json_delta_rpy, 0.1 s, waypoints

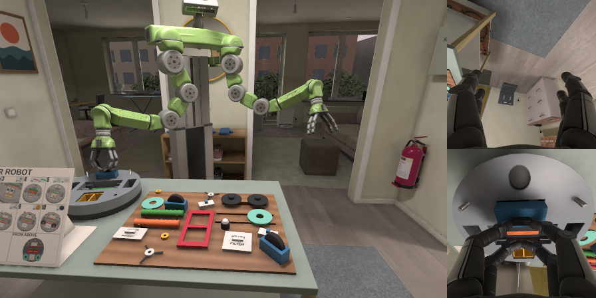R 116 -567 117, 25 -17 -95, 51 86 -2, 26, tips 18 -21 147, 18 21 146, -18 6 142, -18 -6 142. L 549 455 221, 41 -14 -90, 32 95 0, 126, tips 18 74 147, 18 -74 147, -18 -74 147, -18 74 147. Base. Camera 1175 -658 506, -77 55 -31, 59 81 -1

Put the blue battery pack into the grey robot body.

{"right": {"position": {"x": -0.5, "y": 0.8, "z": -12.6}, "rotation": {"roll": 0.0, "pitch": 0.2, "yaw": -0.2}, "grip": 0.09, "thumb": {"thumb_x": 0.0, "thumb_y": 16.0, "thumb_z": -6.1}, "index": {"index_x": 0.0, "index_y": -23.6, "index_z": -9.1}, "middle": {"middle_x": 0.0, "middle_y": -6.7, "middle_z": -3.0}, "ring": {"ring_x": 0.0, "ring_y": 7.1, "ring_z": -3.0}}, "left": {"position": {"x": 0.2, "y": 0.4, "z": -0.2}, "rotation": {"roll": -0.2, "pitch": 0.1, "yaw": 0.0}}, "base": {"forward": 0.4, "left": 0.6, "turn_left": 0.0}}
